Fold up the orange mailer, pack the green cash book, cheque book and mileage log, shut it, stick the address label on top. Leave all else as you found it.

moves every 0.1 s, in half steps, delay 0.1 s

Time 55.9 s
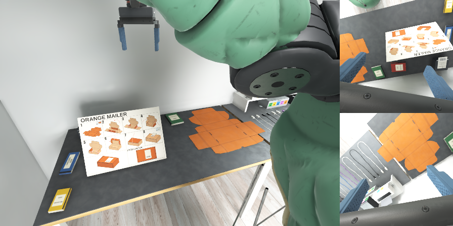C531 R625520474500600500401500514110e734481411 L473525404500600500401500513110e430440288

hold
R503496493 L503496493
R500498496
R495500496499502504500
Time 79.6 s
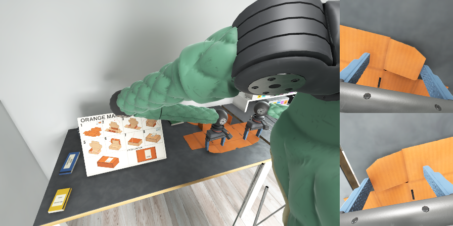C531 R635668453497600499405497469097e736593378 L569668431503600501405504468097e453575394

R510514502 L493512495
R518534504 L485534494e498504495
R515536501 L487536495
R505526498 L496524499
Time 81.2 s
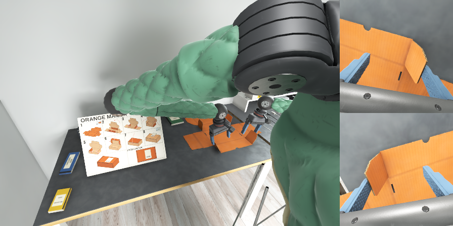C531 R627658450476597493408475470096e738593375 L578658433524597509408526469096e448572391

R478496490497500514500 L523498507505500487500
R478506490498500512482 L524508505504500489470
R479518488 L525516503
R478524490 L526522505
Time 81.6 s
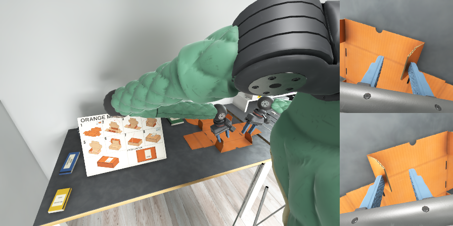C531 R621657448465593489412463471039e737596374 L583657435535593512412537470040e449574390

R476528491 L530526507
R476528491 L527528508
R480528490 L522530504
R488528493 L516530502
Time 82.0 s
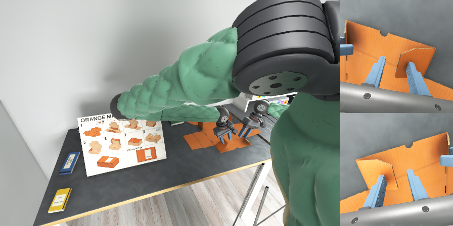C531 R616663447465593489412463471040e733600374 L589663437535593512412537470040e454579392

R491524495 L511524500e518512509
R495518496 L506518500e515508510
R497510497 L504510500e511506506
R503492499501500496504 L501490498500500504503e509500510
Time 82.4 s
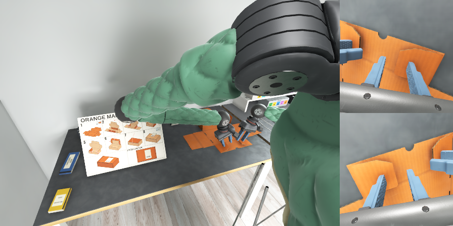C531 R613669446465593489412463471039e730602373 L591669438535593512412537470041e457582393

R507466498504500489500 L497466497498500510500e508488520
R518442504506500483510 L486442493494500517510e505474527
R530432507507500477500 L473434488492500522500e501466530
R538430518507500475540 L459430491493500525540
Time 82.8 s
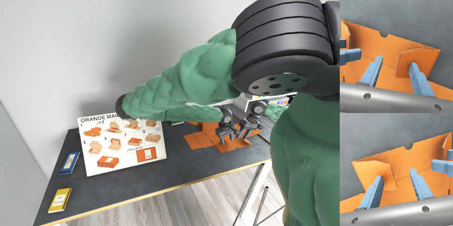C531 R615663446472595491409470470049e731599376 L589663438529595510410530470050e457579396

R540430536508500478540 L447430504493500523540
R536444558507500481525 L437444526492500521525
R524476577504500484500e471466553 L432476549494500517500
R527504587502500488500e467474548 L427502554495500513500
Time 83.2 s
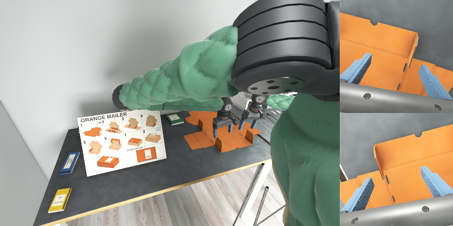C531 R622650454488599497406487469089e733590384 L578650439513599505406514468090e454570399

R543520578503500493500e480482531 L418520538497500507500
R561528565 L413528516498500506500
R573532557503500497500 L410532501
R578534555 L409532498501500503500e462480464
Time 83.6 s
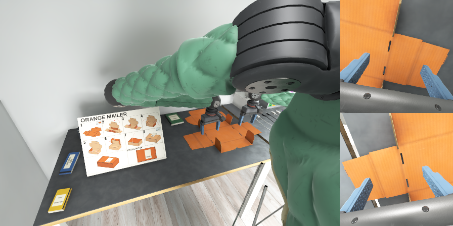C531 R631654472494600498405493469096e730586390 L561654448506600502405506468097e447564396

R578536555 L404536498e463476467
R565540548501500498500 L422542498499500502500
R544552531 L447552499
R520544514 L475544499
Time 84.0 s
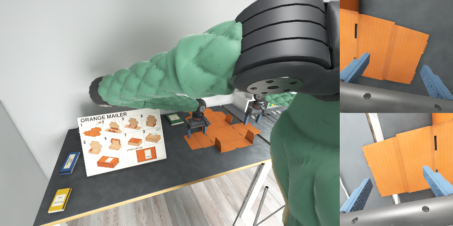C531 R647662483495600498405495469096e731585390 L542662448505600502405505468097e438560387

R509524503 L492522499
hold
hold
hold
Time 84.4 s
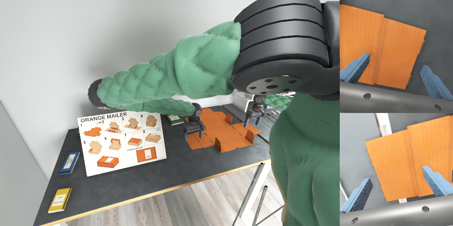C531 R649668486496600498405495469096e730586389 L538669448505600501405505468097e438561386

R500508496 L503508499
R497520497 L504520501
R497526497 L506524500
R497520497 L506520500
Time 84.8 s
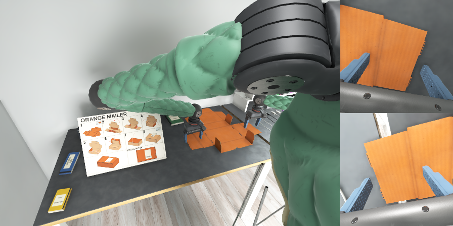C531 R649670485496600499405495469096e729587389 L539670448505600501405505468097e439562386

R491508495 L512510502
R486498493 L516498502
R489492494 L515492501
R495480496 L506482500
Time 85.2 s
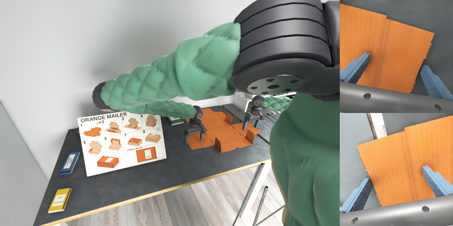C531 R647673485496600499405496469096e727589389 L541673449504600501405504468097e441565388

R491462495e498486512 L510462502
R486446493 L516446504
R476442489 L528440506
R473454488 L528452506
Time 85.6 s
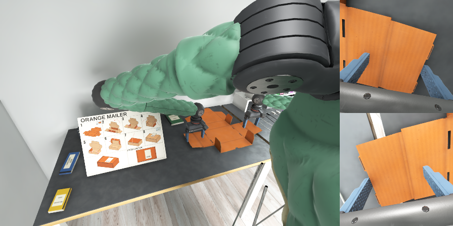C531 R646667484497600499405497469097e729586390 L542667449504600501405504468098e440563388

R498496499 L503494499e505500508
R527540508 L476538491e498504495
R530558507 L474556490
R516552504 L486552493
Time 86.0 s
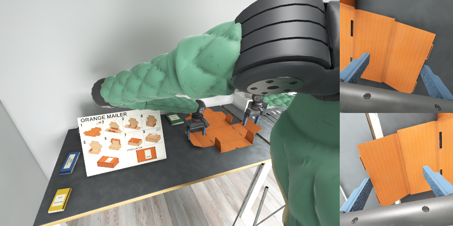C531 R646666484496600499405496469096e729586390 L542666449504600501405504468097e440562388

R499528497 L500530496
R492504493 L509504499
R491486495 L512486502
R495474496499500502500 L510474502501500498500
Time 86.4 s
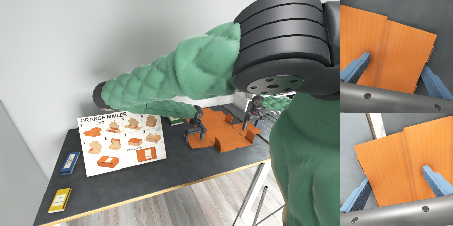C531 R647673484496600499405496469096e727589389 L541673449504600501405505468097e441564388

R491458495499500508500 L514458503503500493500
R484450492497500514500e504490508 L518448503505500487500
R476448489495500519500 L526444505507500481500
R470448489492500522500 L533448508508500478500
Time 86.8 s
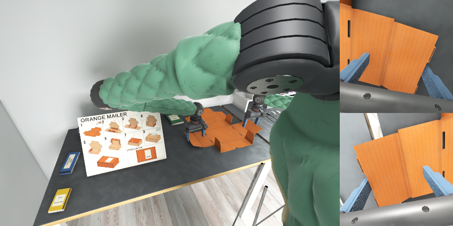C531 R645668484493600498405492469096e730587389 L542668450507600502406508468097e439562387

R465462485494500517500 L539460510506500483500
R461476485498500506474 L541474511502500494473
R472496490502500494500 L531494509497500507500e533514538
R487510495506500485460 L516508504496500516460
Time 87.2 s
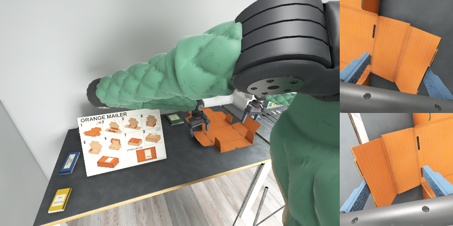C531 R638658481482598494407481470096e730587389 L550658452518598506407520469093e438561386

R503516497507500481460 L501514496495500519469
R513516500507500481460 L489514494493500519463
R520512503506500485463 L482512491494500515500
R524508505505498487500 L479510488497500514500
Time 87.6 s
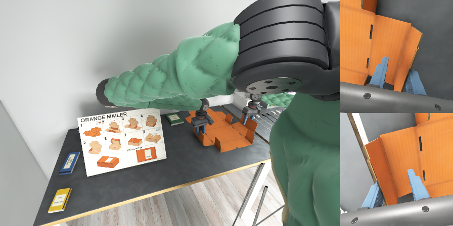C531 R638662482494600499405494469032e727586391 L550661452506600502405507468020e443563392

R518504503503500493500 L484504492498500510500
R508500501501500496500 L495500496499500504500
hold
R501496498500500500484 L503496497500500500483
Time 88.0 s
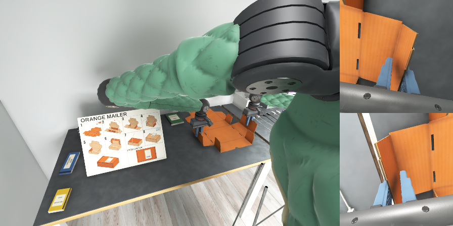C531 R641663483500600501405500469016e727586392 L547663451500600500405500468017e444563392

hold
hold
L497498497
hold
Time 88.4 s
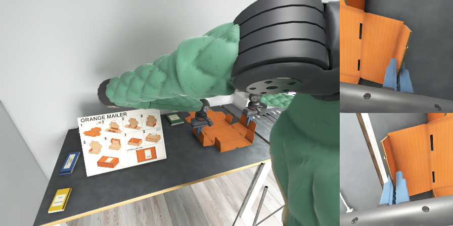C531 R640663482500600500405500469002e727586392 L547663451500600500405501468002e444563392

hold
hold
R503482499 L501482498
R499464497 L504464500
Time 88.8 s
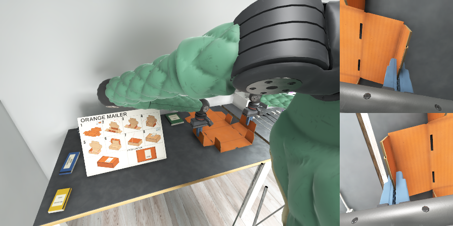C531 R640663482499600500405499469002e727586392 L547663451501600500405501468002e444563392

R491448495 L512450502
R480444490e490482520 L521444506
R467444486 L535442509
R457448484 L544450512
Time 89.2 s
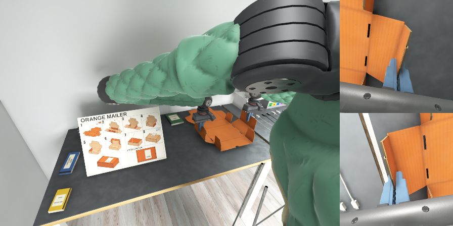C531 R638653481501600501405501469002e728583393 L550653452500600500405500468002e444561394

R448460480 L556458517e540506543
R442468478 L563466519e546508547
R440480478 L563478519e552516545
R442490478 L559488518e551520540
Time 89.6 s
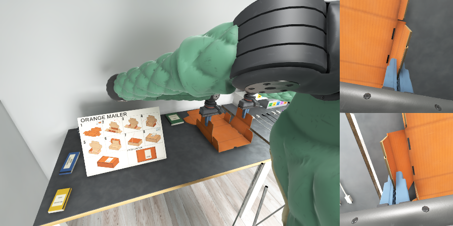C531 R628646478501600501405501469002e725582397 L560646455499600500405499468002e450561401

R450498479 L555498514e547520535
R461502483 L543502510
R474504488 L530502507
L516500502
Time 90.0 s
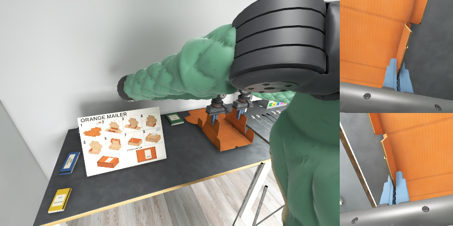C531 R617646475501600501405501469002e718583399 L571646459499600500405499468002e458564408

R513494500 L489494494
R539488510 L463488486
R558492515 L444492479
R566500518500500500540 L436500476500500500540
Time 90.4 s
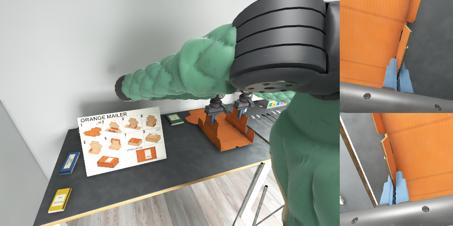C531 R621645476500600501405501469002e720583398 L567645458500600500405500469002e456563406

R562510517500500500540 L443510476500498500540
R550508514500498500540e516490497 L455508483500502500540
R538472508503486499540e519474507 L468470488500516500540e478472492
R523432500504472500540e521462512 L486430493499530497528
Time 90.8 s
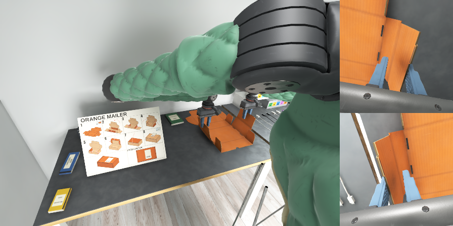C531 R632646479500600500406501467036e727581396 L555646454500600500404500471041e447560398

R514434486505464498523 L512438496499536497500
R503466469503462497500 L535474498499538497500
R499490461503464497500 L550500504497538497500
R498498461503464499500 L555506508497538497500
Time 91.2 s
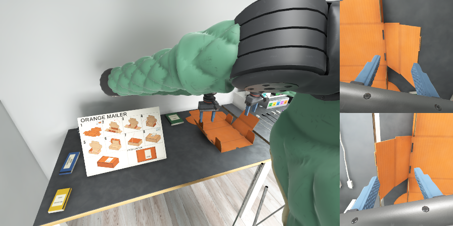C531 R634636476502600504417504444066e733575396 L559637453502600499400502497060e446555400

R497500463503464499500 L555508506499538497500
R498500461503464497500 L556508504499538497500
R496500458505464498500 L554508503499538497500
R496502458504462500500 L554508503499540497500
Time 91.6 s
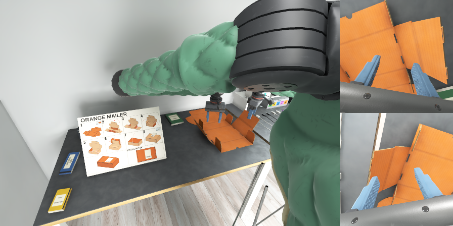C531 R634637469502600506433506426066e737573394 L569639455504600496402504522060e454558406

R498504461503464499500 L552512504499540497500e550512538
R498506465503464497537e509490499 L549516506498538495500e549510535
R497510469503464497500e506490502 L547520507498536495500
R498512471503464497500 L545526504499538497500
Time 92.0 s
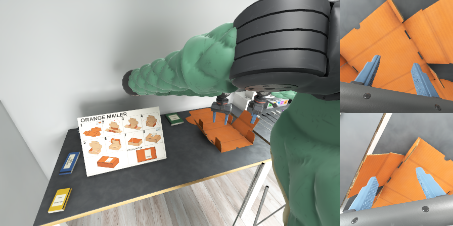C531 R633638460501599510459510409083e741572392 L581643457505600493415508552060e463560413

R499516474504464500500 L539530504499538497500
R500518477504464500500 L539532504500538496500
R500520478503464497500 L537536505500538496500
R496520482503464497500 L535538504499538497500
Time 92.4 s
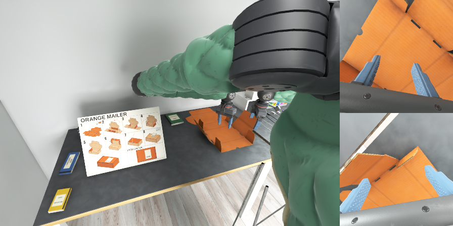C531 R632642456499599513481513403103e743570390 L588649458506599491430510571060e471564418

R497524484504464500500 L533542504499538497500
R499528485504464500500 L530548505499538497500
R499540485503466497500 L523562502499536497500e549524516
R497554490503470497500 L515570501499532497500e545526510
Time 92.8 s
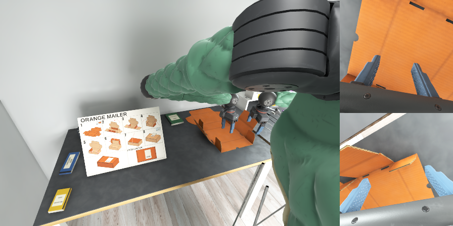C531 R632649452497599516511516402103e745570389 L596661460504599488457513589060e480568422

R494570493503472499500 L506548500501522498500e532520506
R493570495503476499500 L502512501501508498500
R496548494503484499500 L500496500
R499514497
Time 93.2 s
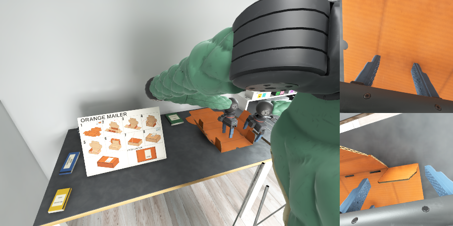C531 R631663451495599516530517406103e742574389 L597669460504599487469514594060e485571423

hold
hold
L501498498
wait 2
R498498499 L499498497
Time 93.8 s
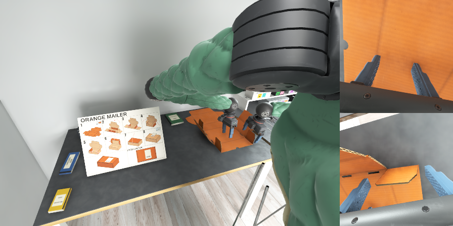C531 R631664451495598517531518407103e742575388 L598669460504599487469514594060e485571423

hold
hold
hold
R504500500500502500488 L504508501
R508504501 L506518502
